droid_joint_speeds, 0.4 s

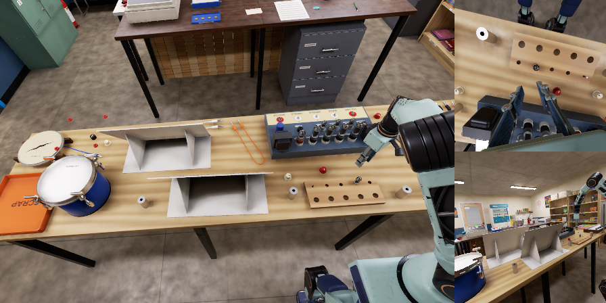R joints -48 38 -63 115 43 53 114, 462 -16 133, 1 0 -100, -45 89 -1, 35. Torso joints 391. Base. Camera -17 503 945, 57 2 -82, -5 -100 -6

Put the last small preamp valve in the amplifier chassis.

[-0.13, -0.09, 0.05, 0.37, 0.10, -0.30, -0.11, 0.75, 0.000, 0.000, 0.000, 0.000]
